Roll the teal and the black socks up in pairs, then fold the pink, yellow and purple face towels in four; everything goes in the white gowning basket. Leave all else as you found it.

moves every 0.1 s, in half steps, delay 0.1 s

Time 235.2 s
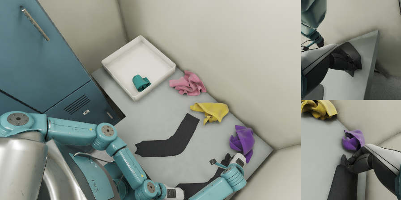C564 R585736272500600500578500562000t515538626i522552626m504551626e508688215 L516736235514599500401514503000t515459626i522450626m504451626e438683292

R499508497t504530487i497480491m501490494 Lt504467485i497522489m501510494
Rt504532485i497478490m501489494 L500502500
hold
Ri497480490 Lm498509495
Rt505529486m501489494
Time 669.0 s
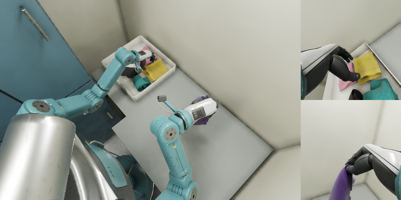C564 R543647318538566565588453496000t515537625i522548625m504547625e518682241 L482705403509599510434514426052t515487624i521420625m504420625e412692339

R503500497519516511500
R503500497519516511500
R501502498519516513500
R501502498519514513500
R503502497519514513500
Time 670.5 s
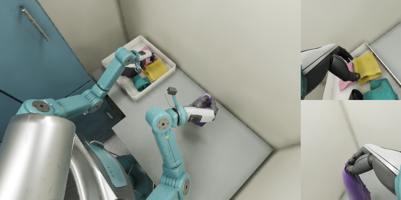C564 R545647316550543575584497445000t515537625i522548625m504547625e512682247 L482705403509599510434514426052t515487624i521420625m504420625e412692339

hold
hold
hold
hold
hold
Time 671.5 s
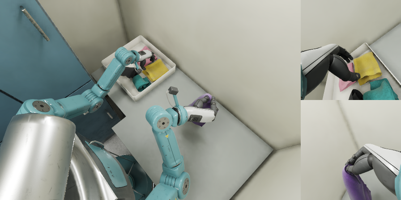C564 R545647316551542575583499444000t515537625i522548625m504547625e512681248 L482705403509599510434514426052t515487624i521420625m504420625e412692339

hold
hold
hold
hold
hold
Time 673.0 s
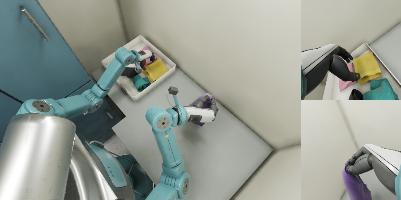C564 R545647316551542575583499444000t515537625i522548625m504547625e512681248 L482705403509599510434514426052t515487624i521420625m504420625e412692339

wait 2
R500500504497498501500
R501500507494494499500
R501500513489488500500
R502500516485484500500
R502500521480480500500
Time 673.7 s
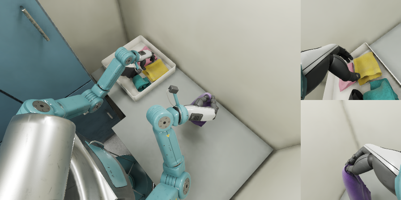C564 R545647318548546575585497448000t515537625i522548625m504547625e512681248 L482705403509599510434514426052t515487624i521420625m504420625e412692339

R501502522478478499500e520482500
R501502522478476499500
R502500521478476499500
R500500520478476499500
R498500519478478501500
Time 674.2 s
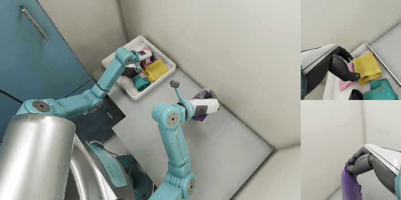C564 R545648324533560573594488467000t515537625i522548625m504547625e516676249 L482705403509599510434514426052t515487624i521420625m504420625e412692339

R496500518478478501500
R496500518478476499500
R497500516481474498500
R496500514483474499500
R494500513484472497500e526478492
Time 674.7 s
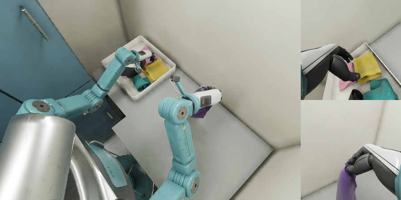C564 R544649328518574565598484491000t515537625i522548625m504547625e519671250 L482705403509599510434514426052t515487624i521420625m504420625e412692339

R494500513484472497500e535470485
R494502513486472498500e538468484
R494502513485472500500e533468484
R494502513483472499500e532464486
R493498510486472498500e530462487
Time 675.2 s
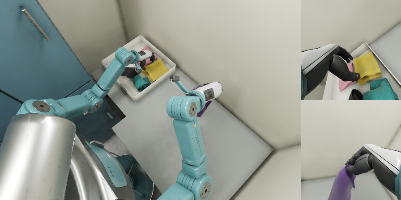C564 R542649331504583556597483519000t515537625i522548625m504547625e527664247 L482705403509599510434514426052t515487624i521420625m504420625e412692339

R493500510486470498500e528466486
R494498508487470499500e523466486
R493500506490470498500e516476488
R491500505493470497500e511488490
R491500505492470499500
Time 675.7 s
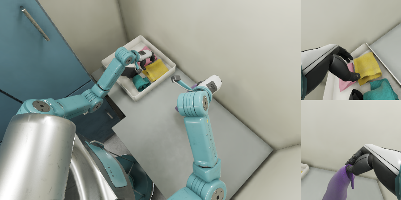C564 R540649333492589545588485546000t515537625i522548625m504547625e534655244 L482705403509599510434514426052t515487624i521420625m504420625e411692339

R491500505494468499500
R490500502495468498500
R491500500495468498500
R491498500495470498500
R493498501495472498500
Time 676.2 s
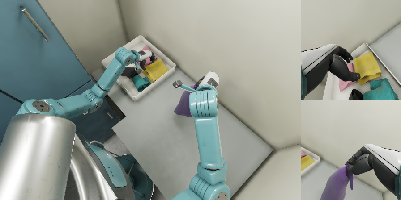C564 R537650334483592535571487570000t515537625i522548625m504546625e535654242 L482705403509599510434514426052t515487624i521420625m504420625e412692339

R496498500496482498500
hold
R500500500500498500500
hold
hold
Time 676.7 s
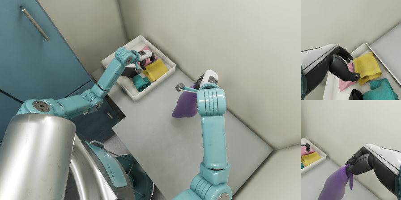C564 R535650334479593530560488579000t515537625i522548625m504546625e536652242 L482705403509599510434514426052t515487624i521420625m504420625e412692339

hold
hold
R498500499500496500500
R496500500501492498500
R494500499501484498500
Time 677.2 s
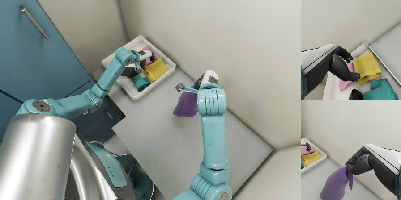C564 R535650334479593530559488580000t515537625i522548625m504546625e536653242 L482705403509599510434514426052t515487624i521420625m504420625e412692339

R493500497501478498500
R493498497503472497500
R491498496503470497500
R491498496503468497500
R493498497503468497500
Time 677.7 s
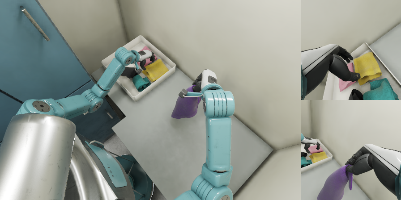C564 R533649333475593527541485590000t515537625i522548625m504546625e536653241 L482705403509599510434514426052t515487624i521420625m504420625e412692339

R493498495506470496500
R494496493506470496500
R495496491510470498500
R495496491512472497500
R496498489512472497500
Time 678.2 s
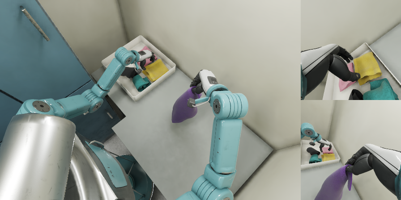C564 R531649332471593524514479597000t515537625i522548625m504546625e537654240 L482705403509599510434514426052t515487624i521420625m504420625e412692339

R494496489514472498500
R493496490514472498500
R495496491515472496500
R495496491515472496500
R495496491517472496500
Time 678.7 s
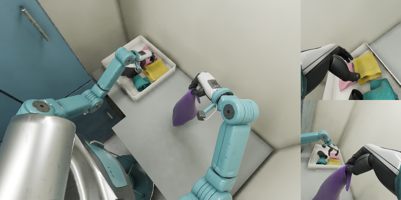C564 R530648329468590528488466593000t515537625i522548625m504546625e537656239 L482705403509599510434514426052t515487624i521420625m504420625e412692339

R496496489519474497500
R497496488521478496500
R499496487523480497500
R499496487523480497500
R501496487523478497500
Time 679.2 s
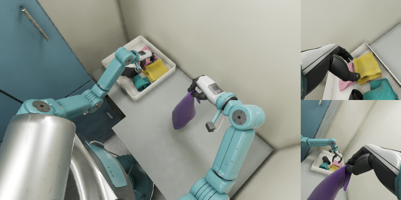C564 R529646326464585537467451581000t515537625i522548625m504546625e536660238 L482705403509599510434514426052t515487624i521420625m504420625e412692339

R501496487523478497500
R501496487521480496500
R500498489517484496500
R501498494512488497500
R500498496509492500500
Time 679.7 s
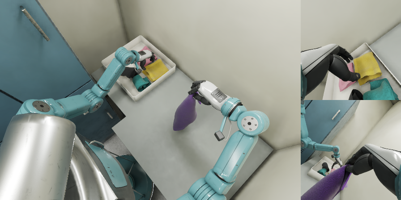C564 R529645324459578546452438562000t515537625i522548625m504546625e534663238 L482705403509599510434514426052t515487624i521420625m504420625e412692339

R501498498504496500500
hold
hold
hold
hold
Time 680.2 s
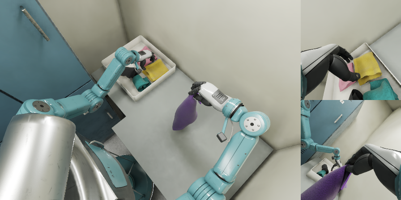C564 R529645323457577548449436558000t515537625i522548625m504546625e534663238 L482705403509599510434514426052t515487624i521420625m504420625e412692339

hold
hold
hold
hold
hold
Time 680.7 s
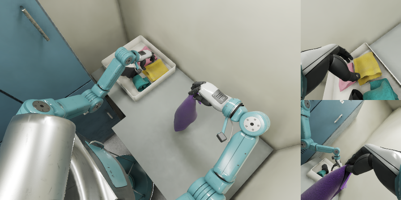C564 R529645323458577548449436558000t515537625i522548625m504546625e534663238 L482705403509599510434514426052t515487624i521420625m504420625e412692339

hold
hold
hold
hold
hold
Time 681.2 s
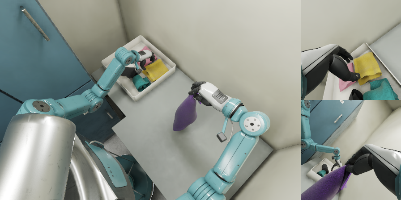C564 R529645323458577548449436558000t515537625i522548625m504546625e534663238 L482705403509599510434514426052t515487624i521420625m504420625e412692339

hold
hold
hold
hold
hold
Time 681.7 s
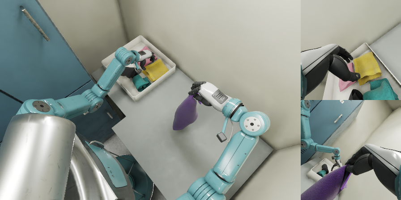C564 R529645323458577548449436558000t515537625i522548625m504546625e534663238 L482705403509599510434514426052t515487624i521420625m504420625e412692339

hold
hold
hold
hold
hold
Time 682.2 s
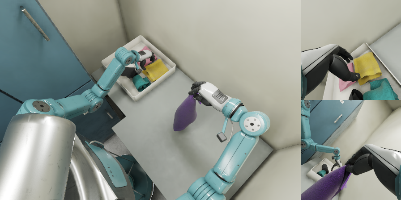C564 R529645323458577548449436558000t515537625i522548625m504546625e534663238 L482705403509599510434514426052t515487624i521420625m504420625e412692339

hold
L504498495496502498500t500499500i500501500m500501500
L508498491493502495500t500497500i500502500
L516496483487504490500t501488499i500507500m500503500
L521494477482506486500t500497500i500502500m500501500
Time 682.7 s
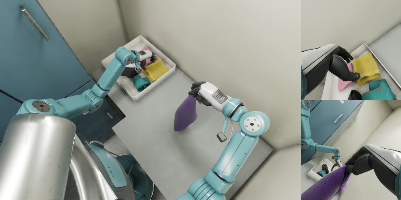C564 R529645323458577548449436558000t515537625i522548625m504546625e534663238 L483705402511599508433513427050t515486624i521421625m504420625e412692339

L527492473479508482500t500490499i500507499m500505500
L531492470476508481500t499504500i500498500m500501500
L534492467476508481500
L534492467476510481500e509496500
L533494464474510480500e499496506
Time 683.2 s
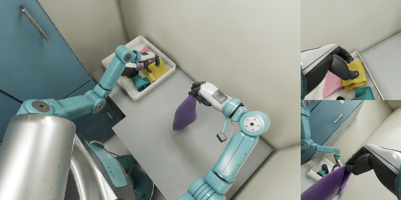C564 R529645323458577548449436558000t515537625i522548625m504546625e534663238 L491703394526596487430509429042t515481624i521424625m504424625e416692337

L532492466474508480500e501498503
L532492466474508480500e504498502
L535492465476508481500e501498503
L535494465476508481500e504498500
L536494463474510480500e507498499
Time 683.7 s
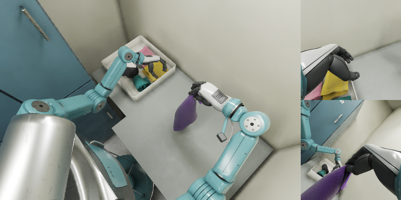C564 R529645323457577548449436558000t515537625i522548625m504546625e534663238 L500701383540584463426506433045t515483624i521423625m504423625e416691338

L536492463473510482500e505496502
L536494463472510483500e505494504
L536494463472510483500e507494505
L538494464473510482500e507494505
L538494462474510484500e506492507
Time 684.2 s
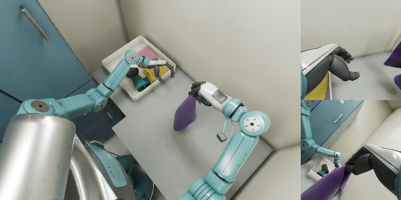C564 R529645323458577548449436558000t515537625i522548625m504546625e534663238 L510698372548565441421503439045t515483624i521423625m504423625e418690339

L538494462474510484500e508492506
L539492460472510483500e515492500
L539492460472508483500e518492499
L536494463476508485500e518490499
L530496467480508487500e518492499
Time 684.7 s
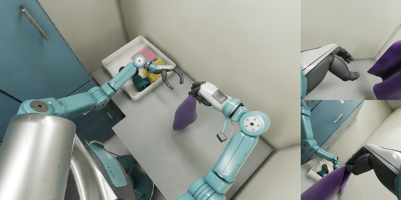C564 R529645323458577548449436558000t515537625i522548625m504546625e534663238 L520695361549540423416500446045t515483624i521423625m504423625e422687340

L524496476484506491500e517494496
L516498483489504495500
L508498492495502498500
hold
hold
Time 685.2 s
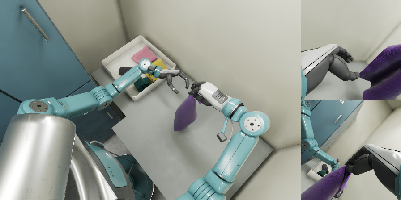C564 R529645323458577548449436558000t515537625i522548625m504546625e534663238 L526694355548526416413500451045t515483624i521423625m504423625e426686339

L500500500
Lt500498500i500503500m500502500
L502504496500502500500t501495500
L504506495498504499500t500498500i500502500
L508510491498506499500t501494500i500504500m500502500
L510514487498510499500t500501500i501500500m500501500
L512516483498512499500i500499500
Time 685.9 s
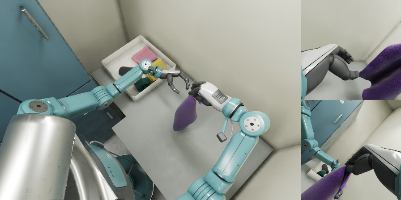C564 R529645323458577548449436558000t515537625i522548625m504546625e534663238 L527695354546525415412500453039t515480624i521426625m504425625e427685339

L513516481499514497500m500499500
L514516478496514498500
L514514478496514498500
L512512477498510499500
L510510476
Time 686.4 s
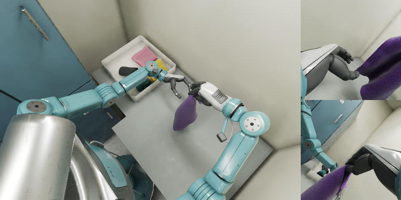C564 R529645323458577548449436558000t515537625i522548625m504546625e534663238 L530699349535522409407500464041t515481624i521425625m504425625e436678340

L510510476
L509508474
L510506472
L509508474
L509506475
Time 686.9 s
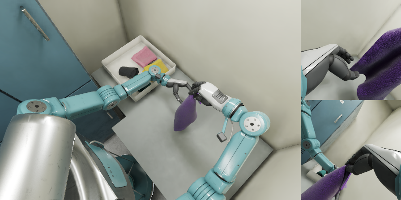C564 R529645323458577548449436558000t515537625i522548625m504546625e534663238 L532701342533522408406500466041t515481624i521425625m504425625e437680336

L508504477
L505502483
L503500488
hold
hold
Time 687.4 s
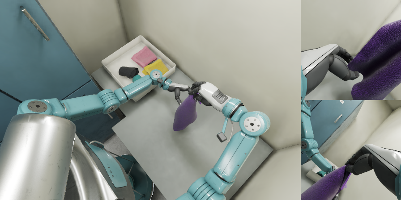C564 R529645323458577548449436558000t515537625i522548625m504546625e534663238 L534702336534522408406500466041t515481624i521425625m504425625e436683333

hold
hold
Lt500496500i500505500m500505500
hold
Lt500496500i500505500m500505500
Lt500497500i500505500m500505500
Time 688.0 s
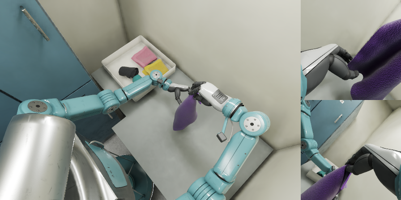C564 R529645323458577548449436558000t515537625i522548625m504546625e534663238 L534702336534522408406500466034t515478624i521429625m504429625e436683333

Lt500497500i500505500m500504500
Lt500497500i500505500m500505500
Lt500497500i500505500m500505500
Lt500497500i500505500m500505500
Lt500497500i500505500m500505500
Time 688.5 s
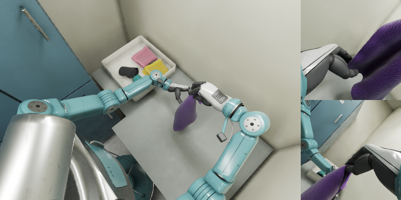C564 R529645323458577548449436558000t515537625i522548625m504546625e534663238 L534702336534522408406500466022t515474624i521437625m504437625e436683333

Lt500497500i500505500m500505500
Lt500496500i500505500m500505500
Lt500496500i500506500m500505500
Lt500496500i500506500m500505500
Lt500496500i500506499m500505500
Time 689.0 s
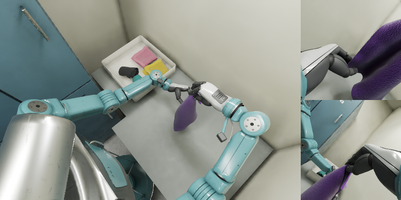C564 R529645323458577548449436558000t515537625i522548625m504546625e534663238 L534702336534522408406500466009t516469624i521445626m504444625e436683333

Lt500496500i500506499m500505500
Lt500496500i500505499m500505500
Lt499495500i500505499m500505500
Lt499494500m500504500
Lt499497499i500502499m500501499
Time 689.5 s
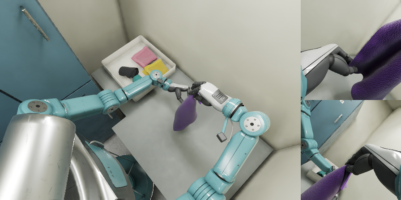C564 R529645323458577548449436558000t515537625i522548625m504546625e534663238 L534702336534522408406500466001t516467625i521449626m504451626e436683333

Lt501485495i499510496m500505497
Lt502475490i498516492m501509495
Lt504467486i497520490m501511494
hold
hold
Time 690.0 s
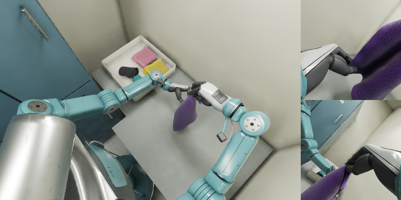C564 R529645323458577548449436558000t515537625i522548625m504546625e534663238 L534702336534522408406500466000t515466625i522451625m505454625e436683333

hold
hold
hold
hold
hold
hold
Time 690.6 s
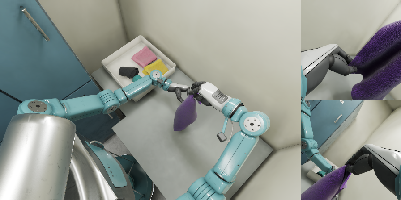C564 R529645323458577548449436558000t515537625i522548625m504546625e534663238 L534702336534522408406500466000t515465625i522451625m506453625e436683333

hold
hold
hold
hold
hold
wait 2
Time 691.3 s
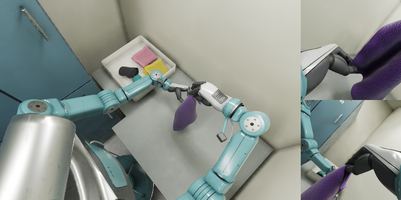C564 R529645323458577548449436558000t515537625i522548625m504546625e534663238 L534702336534522408406500466000t515465625i522451625m506453625e436683333

hold
R503502497 L498498504504500502500
R506504496 L495494507508498501500
R510506493 L490490513512494503500
R512508492499502497500 L486488516515492505500
R517510490497502497500 L483484519519490506500
